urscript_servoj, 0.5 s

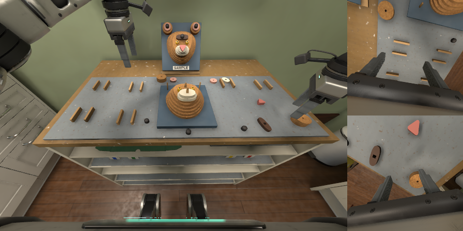R joints 117 81 -111 106 96 -94 -26, 381 -409 74, 0 0 -100, 78 -62 0, 63. L joints 99 21 -79 58 90 -107 -52, 560 160 160, 0 0 -100, -100 0 0, 90. Torso joints 342. Base. Head 0 50. Camera 117 0 351, 64 0 -77, 0 -100 0
servoj([2.0370, 1.4091, -1.9344, 1.8549, 1.6718, -1.6414, -0.4614]) # right
rq_move(110) # right
servoj([1.7310, 0.3751, -1.3739, 1.0168, 1.5681, -1.8659, -0.9148]) # left
rq_move(47) # left
set_torso([0.342])
set_base([0.000, 0.000, 0.0000])
set_head([0.0013, 0.8723])

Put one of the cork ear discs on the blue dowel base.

servoj([1.9923, 1.4898, -1.9311, 1.7562, 1.6140, -1.6231, -0.5355]) # right
set_base([0.000, 0.000, 0.0004])
